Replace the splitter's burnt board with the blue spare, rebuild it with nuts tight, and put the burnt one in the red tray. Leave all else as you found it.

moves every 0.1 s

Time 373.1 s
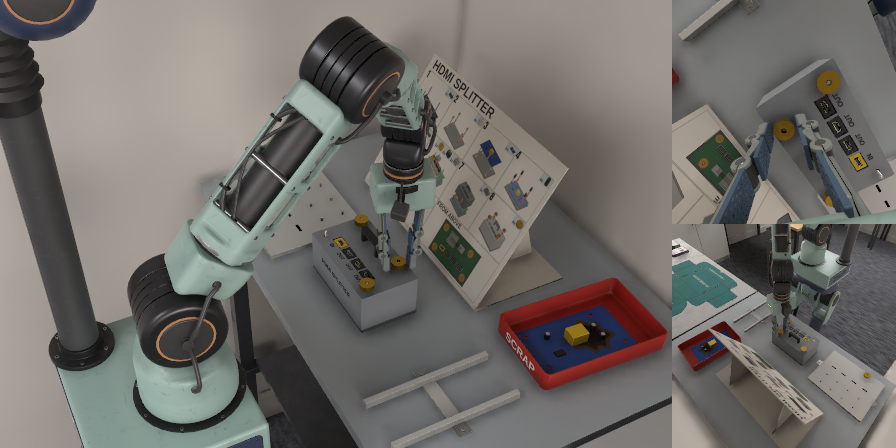C540 R530749535500600501404500473031e508622471

R500500500500441500500
R500500499500442499500
R500500500500442499500e518512486
R500500500500441500500
R501500500500441500500
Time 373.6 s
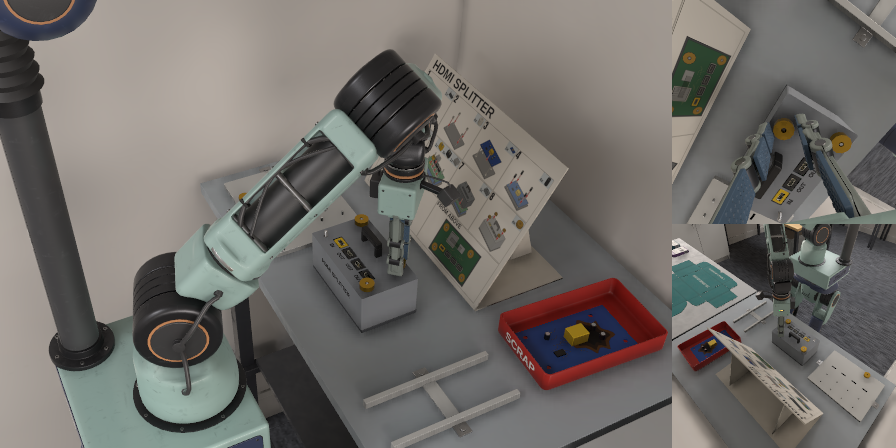C540 R530749535500600501483500402031e518628464

R500500500500441499500
R500500500500441499500
R501500500500442500500
R501500500500446500488e516518488
R500500500500465500500
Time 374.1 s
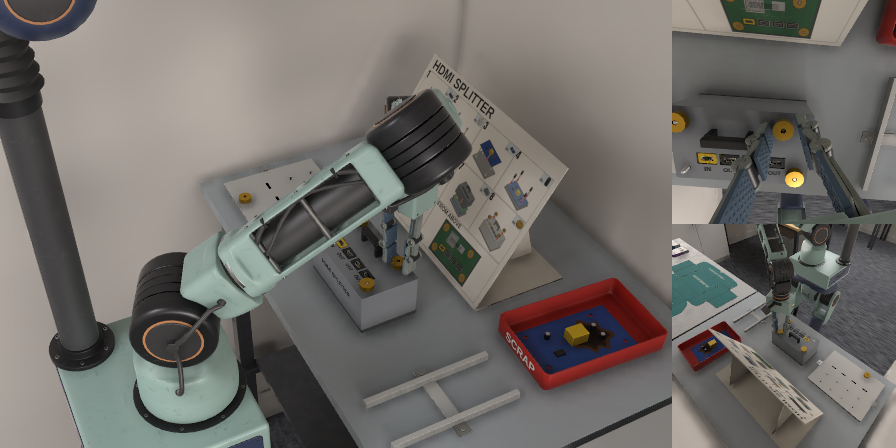C540 R530749535500600500577500436028e526637458

hold
hold
hold
R500500499500500500493
R500500499500504500504
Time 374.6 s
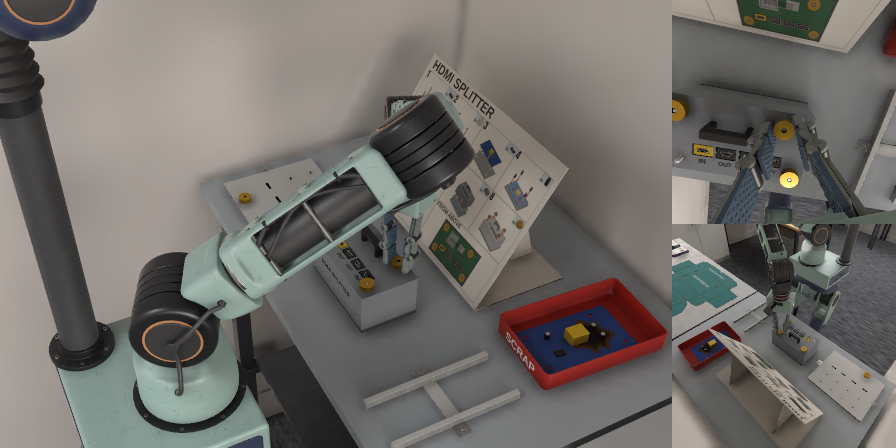C540 R530749535500600501579501439025e527638457

R500500499500525500500
R500500499500548500500
R500500499500558500500
R500500500500560501500e485485512
R499500500499560501500
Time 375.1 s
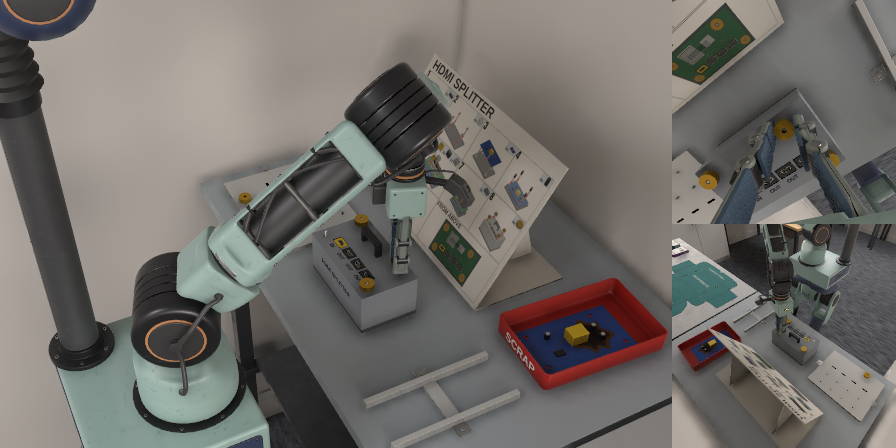C540 R530749535500600501509501400025e521631461

R499500500499558501500
R499500500500558500500
R499500500500559500500
R499500501499560501500
R499500501499558501500e486493512
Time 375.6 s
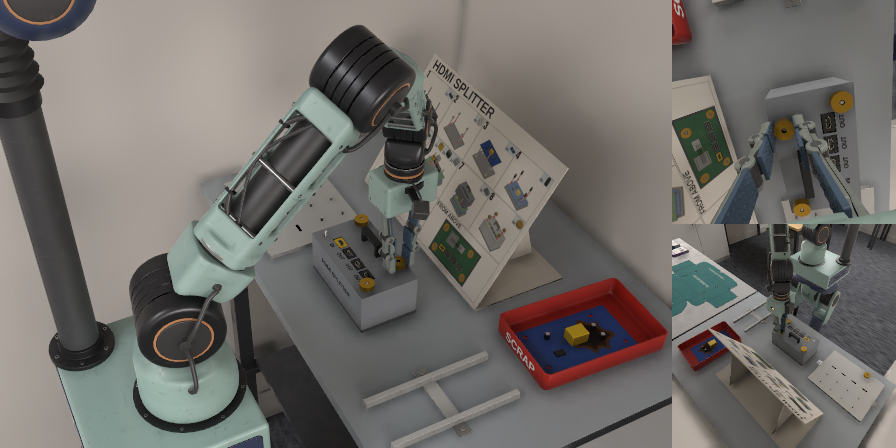C540 R530749535500600501414500449025e511624469

R499500501500558501500
R500500501500559501500
R500500501500559501500
R500500501500558500500
R500500501500559500500
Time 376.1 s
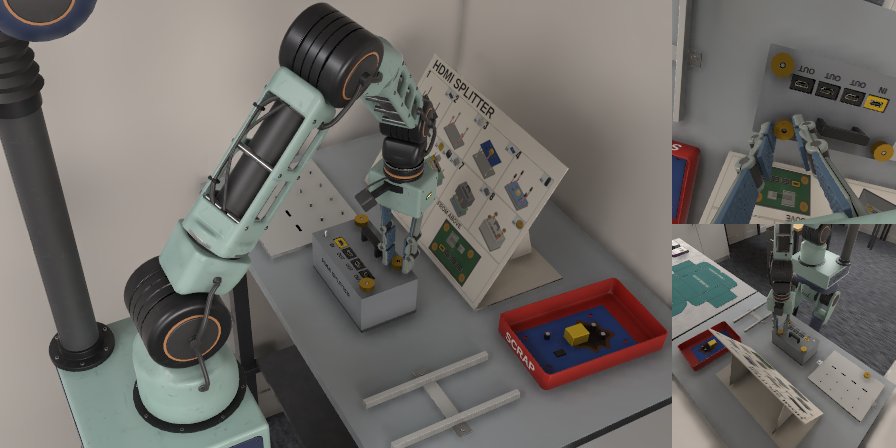C540 R530749535500600500423500564025e502620476

R500500501500559501500
R501500501500558501500
R501500501500559500500e489497509
R501500501500559500500
R501500501500559500500
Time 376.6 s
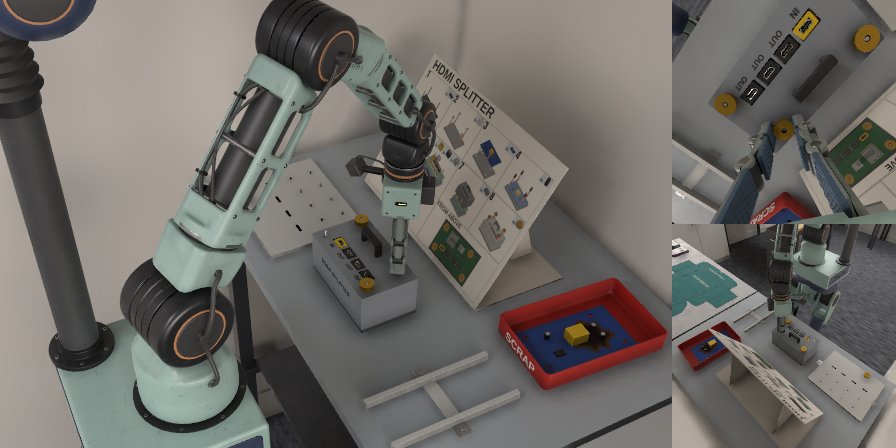C540 R530749535499600500513500599025e495619482

R501500501500559500500
R501500500500559500500
R501500500500559500500
R501500500500554500510
R501500500500533500506
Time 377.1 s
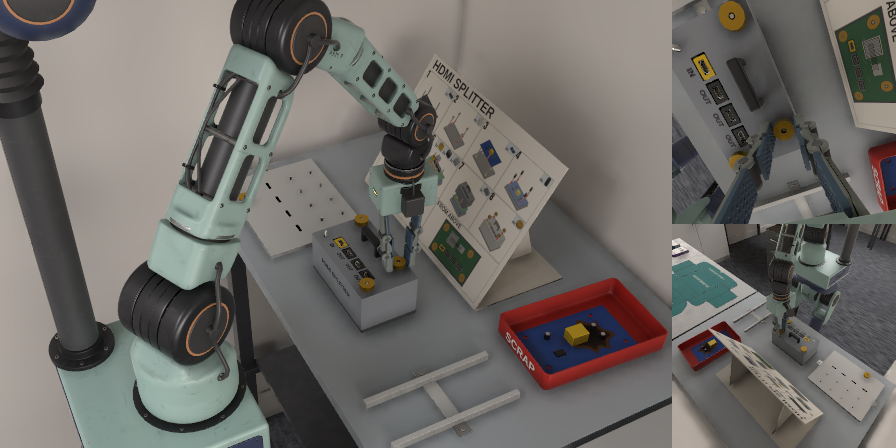C540 R530749535500600501594500533027e488618488

R501500500499512500500
R500501499
hold
hold
hold
hold
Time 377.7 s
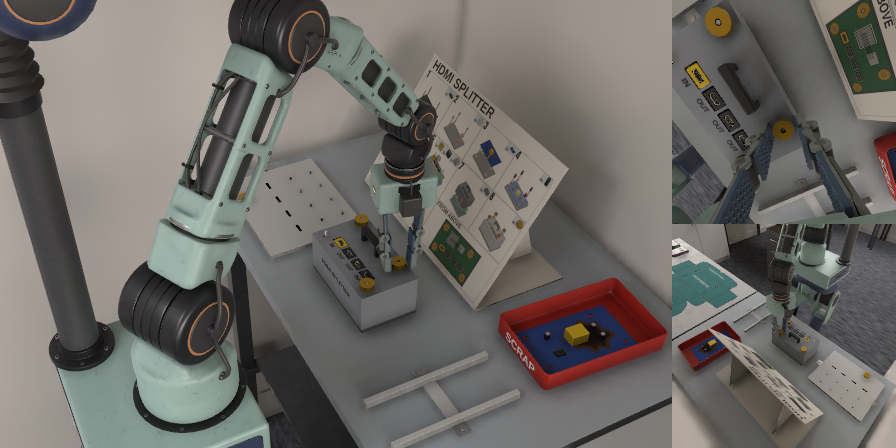C540 R530750535500600500597500523031e487618489

R500500500500475500500
R500500500500450500500
R501500500500441499500
R500500500500441499500
R499500500500441500500e516501486
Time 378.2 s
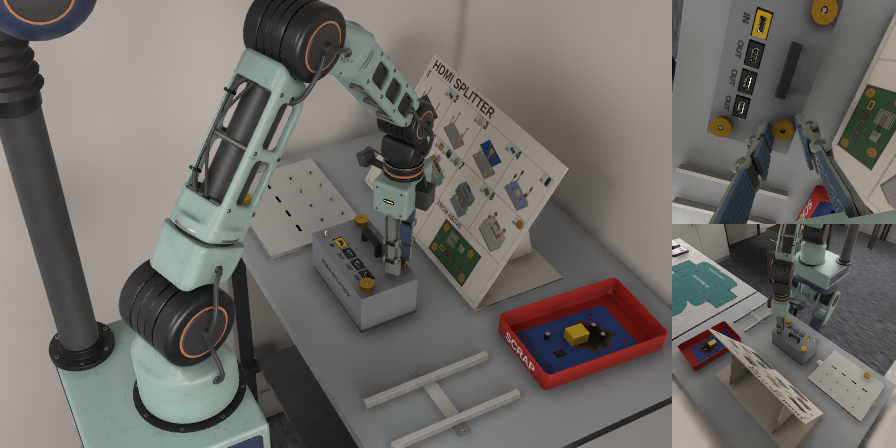C540 R530750535501600500539500592031e492618485

R500500500500441500500
R501500500500441500500
R499500500500440500500
R499500500500440500500
R500500500500441500500
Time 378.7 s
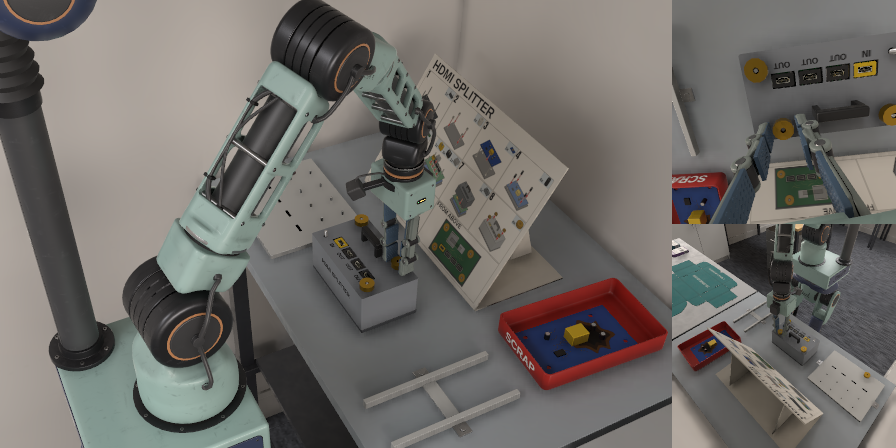C540 R530750535500600500434500575031e500619478

R500500500500441500500
R500500500500441499500e517506486
R500500499500441499500
R500500499500442500500
R499500500500441500500
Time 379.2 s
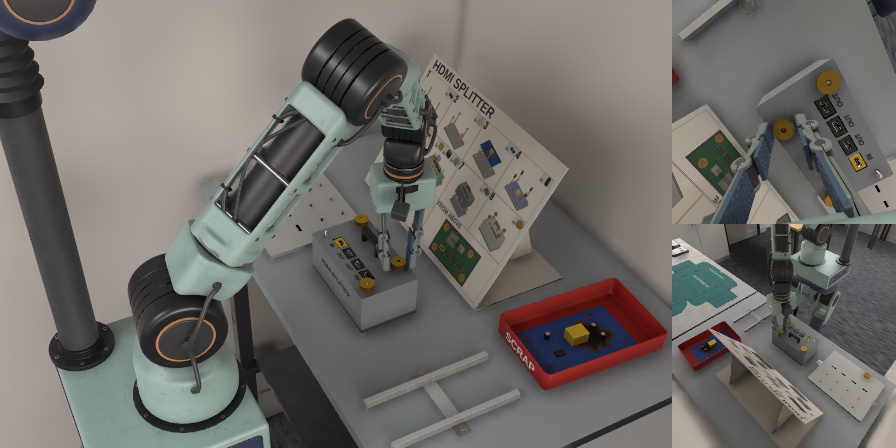C540 R530749535500600500404500473031e509623471

R500500500500441500500
R500501499500441500500
R501500500500441499500
R500500500500442499500
R499500500500441500500e519515486
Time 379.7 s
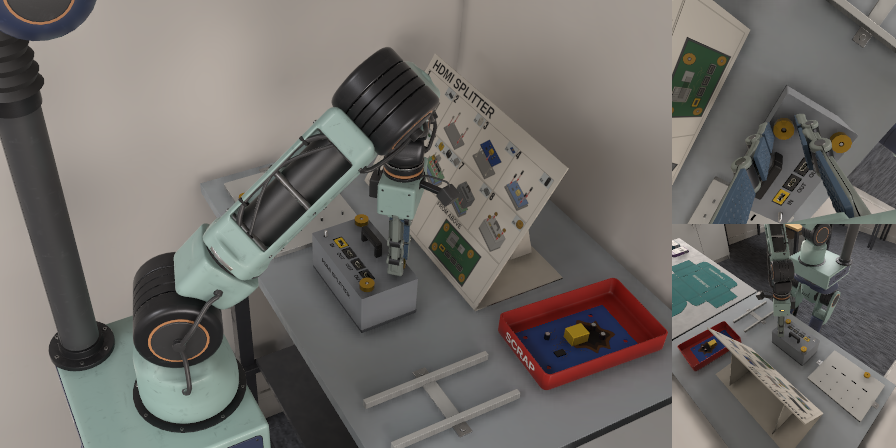C540 R530749535500600500482500402031e517628464

R500500500500441500500
R501500500500441499500
R500501500500441499500
R500501500500445500488
R501500500500466500500
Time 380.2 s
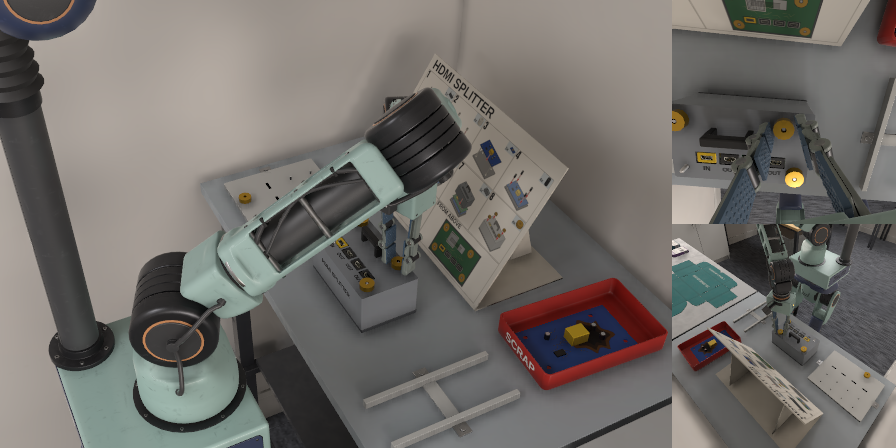C540 R530750535500600500577500436027e526637458

R501500500500489500500
hold
R500500499500505500500
R500500499500525500494e495495502
R500500499500547501500
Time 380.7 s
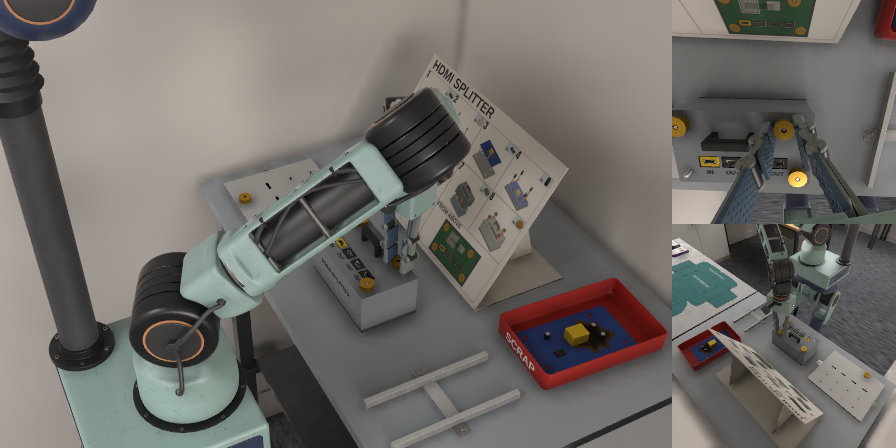C540 R530750535500600501569500428024e526637458

R500500500500558501500
R500500500500560500500
R500500500499559500500
R499500500499558501500
R499500500500559501500e485487512
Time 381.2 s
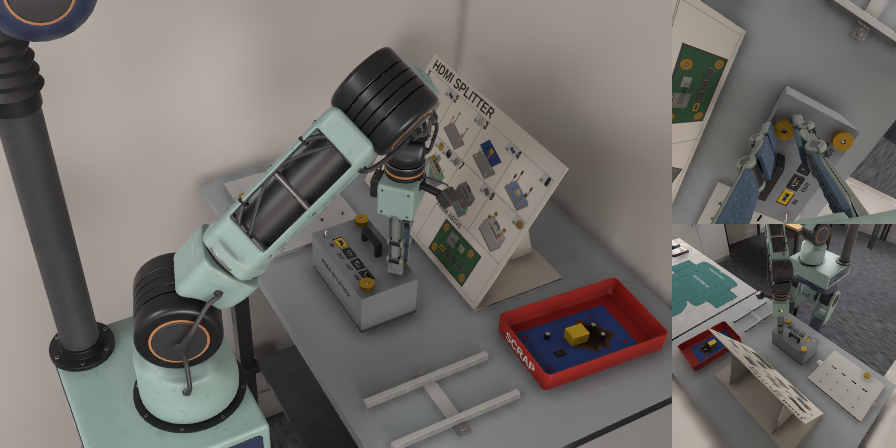C540 R530750535500600501456501410023e517628465

R499500500500560500500
R499500500500559501500
R499500501500559501500
R499500501499559501500
R500500501499559501500
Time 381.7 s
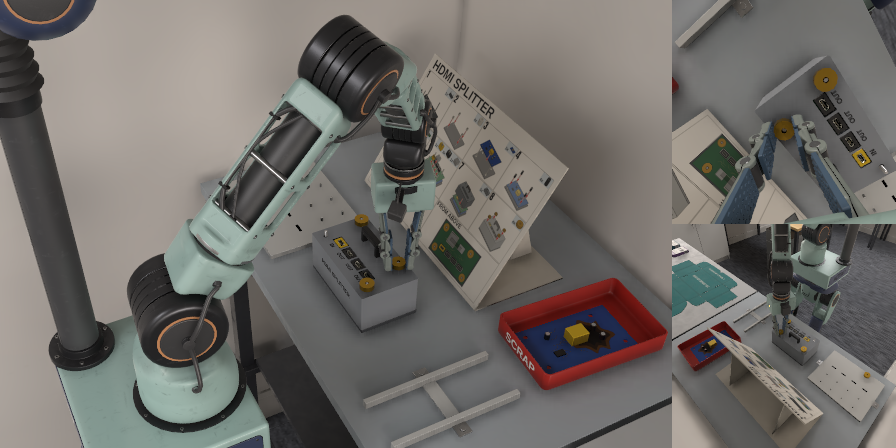C540 R530750535500600500400500502023e508622472

R500500501500559501500e487495511
R500500501500559501500
R500500501500559501500
R500500501500559501500
R501500501500558500500
